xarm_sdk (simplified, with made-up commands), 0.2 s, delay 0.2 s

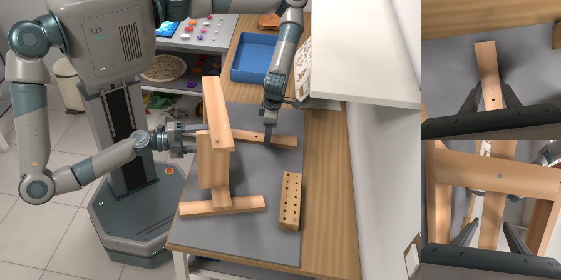R 429 182 959, 47 88 0, -5 2 100, 72. L 428 419 824, 0 -1 -100, 72 -69 0, 49. Base. Camera 1152 -303 1818, -60 38 -71, 54 84 -1
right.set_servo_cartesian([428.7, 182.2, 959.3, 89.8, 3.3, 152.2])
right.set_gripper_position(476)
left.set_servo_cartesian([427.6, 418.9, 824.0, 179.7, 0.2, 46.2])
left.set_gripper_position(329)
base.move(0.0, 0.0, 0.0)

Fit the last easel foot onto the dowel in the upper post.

right.set_servo_cartesian([421.0, 168.6, 957.9, 89.7, 3.8, 152.3])
left.set_servo_cartesian([427.9, 418.6, 840.1, 179.7, 0.3, 46.2])
left.set_gripper_position(262)
base.move(0.1, 0.0, 0.0)
